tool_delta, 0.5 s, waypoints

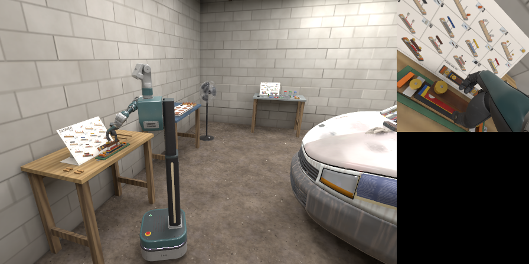R -731 662 1687, 1 100 -1, -95 1 31, 48, tips 14 15 124, 24 78 126, 7 78 125, -10 40 66, -22 39 60. Base. Camera 768, 0 33 94, 100 0 0

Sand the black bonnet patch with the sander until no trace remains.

R499500522500500500501t500500500i500500500m500500500r500500500l500500500 B500500500
